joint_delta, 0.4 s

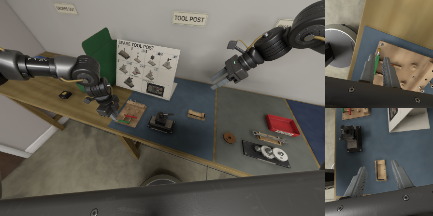R joints 111 60 -94 113 -64 25 81, 506 -270 243, 17 55 -82, 95 -30 0, 50. L joints 105 31 -116 113 -68 5 63, 483 228 60, 0 0 -100, 96 -29 0, 16. Torso joints 730. Base. Head -4 51. Camera 126 -6 558, 62 -5 -78, -8 -100 0

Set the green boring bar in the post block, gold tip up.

R501500500501500500499500 L463499490484515466486500 B500500500 E500500
